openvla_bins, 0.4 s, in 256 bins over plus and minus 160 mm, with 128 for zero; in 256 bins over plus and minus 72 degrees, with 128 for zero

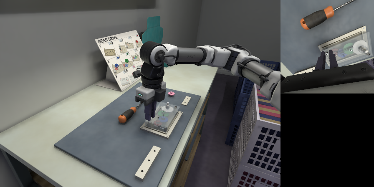R 36 79 603, -2 89 46, 64 -35 68, 13. Camera 418, 0 -88 -47

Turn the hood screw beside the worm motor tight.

128 128 128 128 77 99 31
